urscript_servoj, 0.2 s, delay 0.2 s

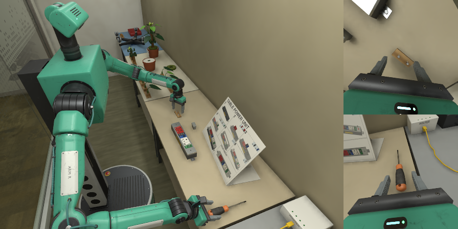R joints -8 58 -13 93 -126 17 1, 579 -516 59, 82 13 -56, 17 -99 1, 60. L joints 39 39 -54 95 53 -92 84, 562 248 59, -1 1 -100, -66 75 1, 74. Torso joints 734. Base. Camera 362 -911 942, 10 78 -62, 99 -16 -4
servoj([-0.1438, 1.0057, -0.2189, 1.6234, -2.2008, 0.2909, 0.0156]) # right
rq_move(116) # right
servoj([0.6806, 0.6800, -0.9485, 1.6596, 0.9215, -1.6061, 1.4705]) # left
rq_move(83) # left
set_torso([0.734])
set_base([0.000, 0.000, 0.0000])

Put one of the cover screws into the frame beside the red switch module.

servoj([0.6620, 0.6447, -0.9662, 1.5883, 0.8885, -1.5565, 1.4470]) # left
rq_move(208) # left
